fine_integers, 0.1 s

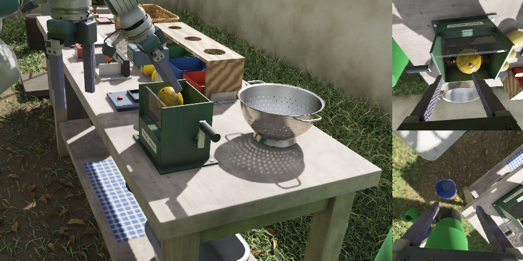R 290 57 267, 0 0 -100, 0 100 0, 80. L 354 350 206, 37 36 -85, -71 71 0, 62. Camera 733 -570 568, -29 85 -44, 94 34 6
28964,5664,26655,-5,-31414,-5,8000,35376,34955,20598,-10011,24207,2755,6232

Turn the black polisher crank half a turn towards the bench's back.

28983,5643,26680,-2,-31415,-2,8000,39316,30929,20974,-9929,23856,2963,2682
